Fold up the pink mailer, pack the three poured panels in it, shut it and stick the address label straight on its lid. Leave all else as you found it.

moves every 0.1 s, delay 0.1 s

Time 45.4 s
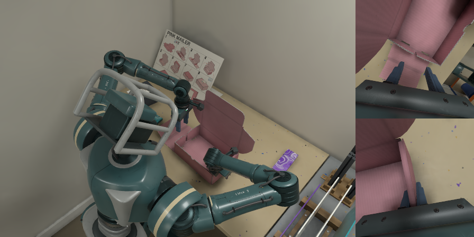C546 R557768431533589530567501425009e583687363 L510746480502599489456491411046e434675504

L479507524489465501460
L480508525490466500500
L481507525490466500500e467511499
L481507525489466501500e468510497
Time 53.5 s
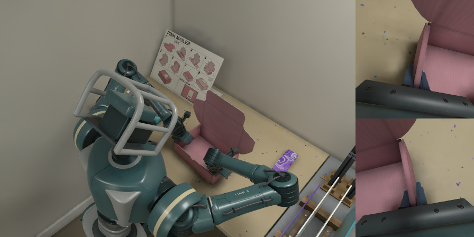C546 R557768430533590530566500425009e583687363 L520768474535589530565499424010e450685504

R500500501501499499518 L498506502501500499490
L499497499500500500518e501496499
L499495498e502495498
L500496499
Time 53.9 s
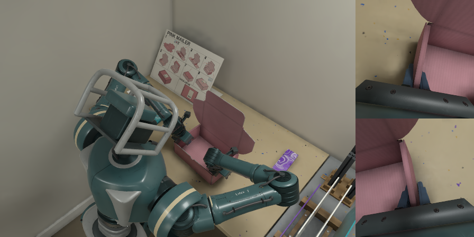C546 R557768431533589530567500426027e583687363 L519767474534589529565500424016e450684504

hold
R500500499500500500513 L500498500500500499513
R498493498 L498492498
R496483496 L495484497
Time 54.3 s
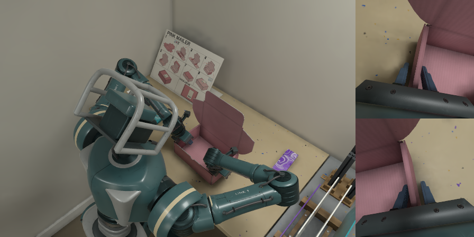C546 R557768431533589531567501426036e583687363 L519767474535589529565499424036e450684504

R492469493 L490471494501500500500
R491458488500501500540 L485461493500499500540e481475498
R499458479497500503540 L478460502497498504540
R509465470493499506533 L472467513493498508533
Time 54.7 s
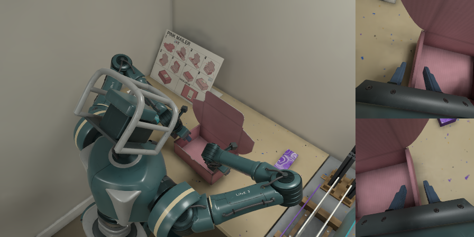C546 R554755427533589531567501426049e582680359 L515755472535589530566499424049e444677503

R522481464490498509500 L470482526489498512500
R533495462488498512500 L469495537486497515500
R541502466488498512500 L468502541485496516500
R544504474490498510500e496508468 L466504540486496515500
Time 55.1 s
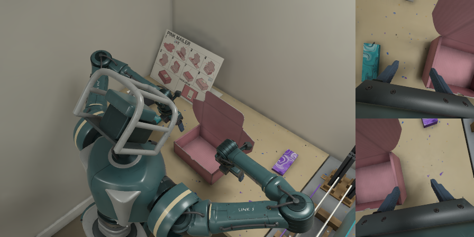C546 R565746411518597518569500428082e582679331 L501745485517598514569499427082e421676504

R545505495494499506500 L461506535489496512500
R546504516498499501500 L457509528493495508500e467512495
R546505528 L455512521497495505500
R545505533501499498500 L456513516499496502500
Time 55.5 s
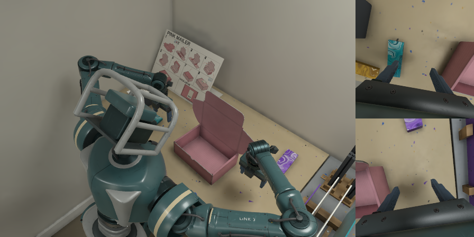C546 R585748411510599511571501429082e583680333 L484748499501600500574499432082e405683502

R544505534502499497500 L466510510500497501500
R544504535503499497500 L479507506
R544505535503499497500e501503535 L490503503501499501500
R544505534502499497500 L497501501e496504499
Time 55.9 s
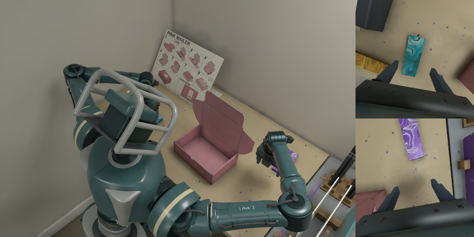C546 R604750425512598514572501430082e584682348 L471752503500600500576500435082e395688498

R543504534503499497500 Le501504501
R540505532503499497500
R530504525
R519503516501500498500
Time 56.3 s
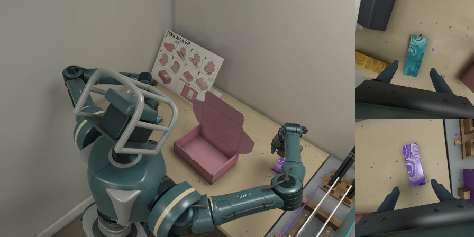C546 R623752438515597517573501432082e583687364 L471752503500600500576500435082e395689499

R509501509
hold
hold
hold
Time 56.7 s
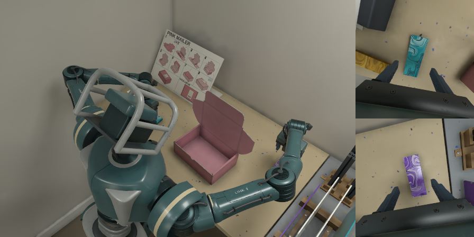C546 R626752441516597518573500432082e582688367 L471752503500600500576500435082e395689499

R501500500 L499510501500500500497
L499522501499500500493
L498536502499501500500
L498543502
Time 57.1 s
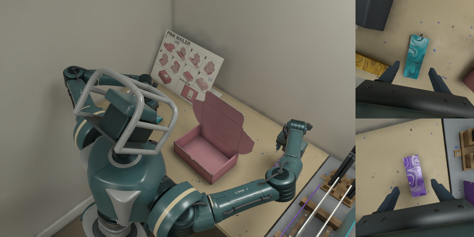C546 R626752441516597518573500431082e582688367 L471758504500600500576500435075e396691499

L499532501
L499515500
L500504500
hold
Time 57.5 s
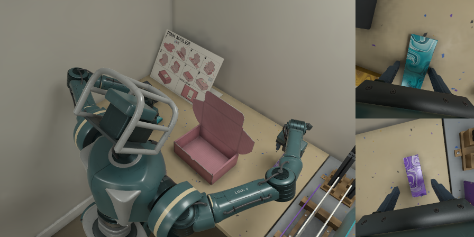C546 R626752441516597518573500431082e582688367 L470770504500600500576500434075e397693500

hold
L500500500500500500472
hold
hold
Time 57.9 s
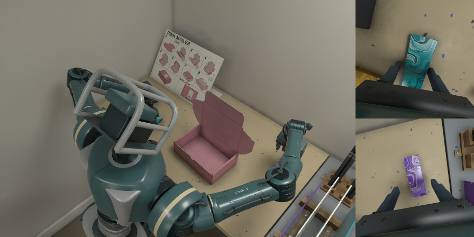C546 R626752441516597518573500431082e582688367 L470770504500600500576500435061e397693500

hold
hold
hold
hold
L500500500500500500490
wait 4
L501490501500503500500
L503478501500508500500
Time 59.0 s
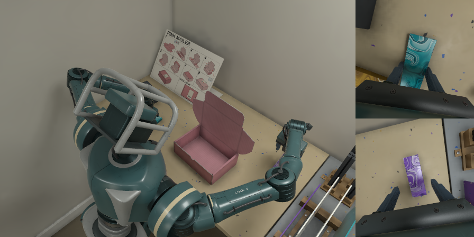C546 R626752441516597518573500431082e582688367 L470770504500600500575500434054e397693500

L510467499500517500500
L518462496500526500500
L526467492500532500500
L530477488500535500500
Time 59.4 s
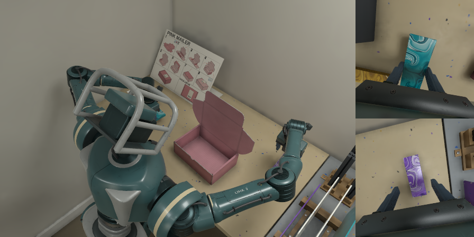C546 R626752441516597518573500431082e582688367 L474757503500600500557500418054e399690500

L533482486500536500500
L534483485500536500500
L538484479500535500500e540484506
L541487472500532500500
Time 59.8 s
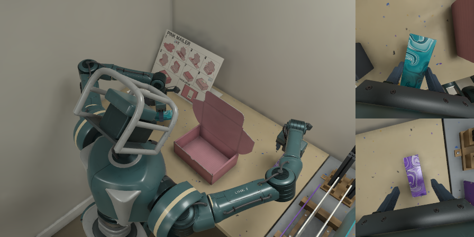C546 R626752441516597518573500431082e582688367 L488748497500600500505500400054e413685504

L543492465500527500500
L542496461500522500500
L541498459500519499500e551492495
L541498458500518499500e552491490
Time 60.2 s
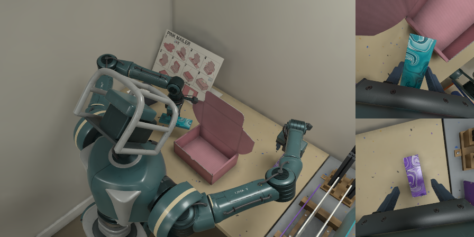C546 R626752441517597518573500431082e582688367 L509744480500600500460500408054e440678504

L541498459500518499500e552495487
L541499459500519499500e552497483
L540502459500518500500
L538509461500517500500
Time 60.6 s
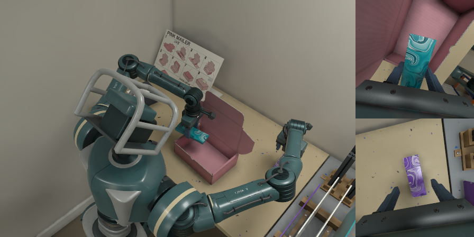C546 R626752441517597518573500431082e582688367 L524744463500600500438500421054e458676499

L527528473500512499500
L515545486500507499500e522523492
L506550495e512524497
L501546499e507522499
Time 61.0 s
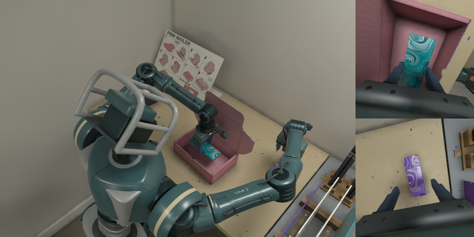C546 R626752441516597518573500431082e582688367 L536758450500600500424500435054e476686492

L499531501
L499514501
L499505501
hold
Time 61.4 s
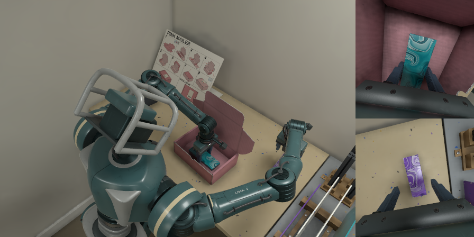C546 R626752441516597518573500431082e582688367 L536769450500600500424500434054e477690492

hold
hold
L500499500500500500513
hold
hold
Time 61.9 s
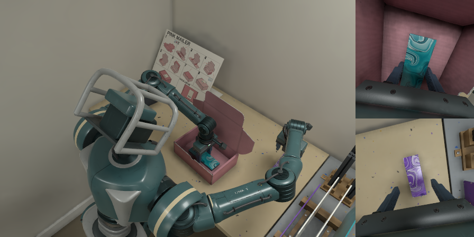C546 R626752441516597518573500431082e582688367 L536769450500600500425500434060e477690492

hold
R500500500500500500497 L500495501500500500480
R500501500 L500487501
R500502500 L500473500
